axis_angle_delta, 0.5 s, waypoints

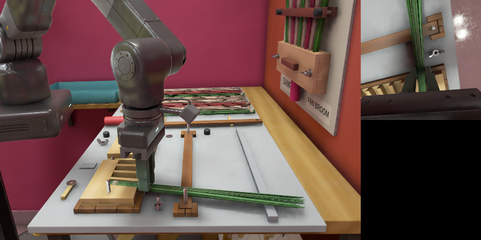R 407 -468 50, -3 1 -100, -37 -93 0, 18. Base. Camera 406 -969 349, 13 93 -34, 99 -15 -4

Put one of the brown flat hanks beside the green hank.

position: 0.0 0.0 0.2; rotation: 0.05 0.12 0.99 0.3; gripper: 3.3
base: 0.0 0.0 0.0
